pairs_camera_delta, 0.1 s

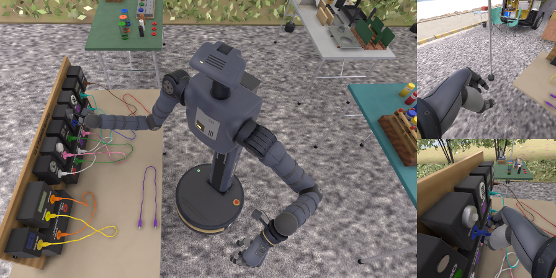R -685 -92 1314, -69 42 59, -2 -82 57, 3, tips 15 34 124, 16 58 125, 7 45 63, -11 43 56, -22 42 51. L 92 399 878, -54 30 78, 36 -76 54, 14, tips 15 -26 125, 15 -67 125, 7 -43 74, -10 -40 66, -21 -39 60. Base. Camera 2057, 6 -56 -82

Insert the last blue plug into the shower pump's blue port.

R: position x=-2 y=+1 z=+0 rotation rx=+0.0 ry=-0.1 rz=+0.0 grip=-3 thumb thumb_x=+3 thumb_y=+18 thumb_z=-6 index index_x=+3 index_y=-18 index_z=-7 middle middle_x=+0 middle_y=+0 middle_z=+0 ring ring_x=+0 ring_y=+0 ring_z=+0 little little_x=+0 little_y=+0 little_z=+0 | L: position x=+0 y=+0 z=+0 grip=-1 thumb thumb_x=+0 thumb_y=+0 thumb_z=+0 index index_x=+0 index_y=+0 index_z=+0 middle middle_x=+0 middle_y=+0 middle_z=+0 ring ring_x=+0 ring_y=+0 ring_z=+0 little little_x=+1 little_y=+0 little_z=-1 | base forward=+0 left=+0 turn_left=+0.0
